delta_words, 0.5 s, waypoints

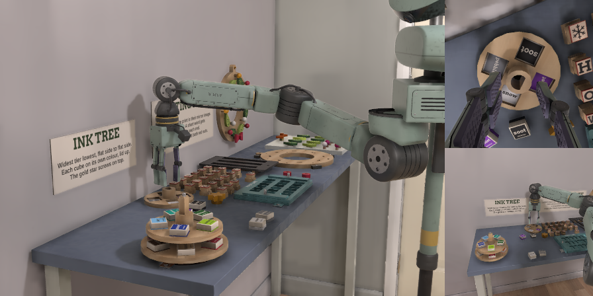R -151 379 1505, 0 100 0, 70 0 71, 46. Camera 450, 0 19 98, 100 0 0

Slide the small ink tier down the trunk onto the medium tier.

R down 30 tipaway 0
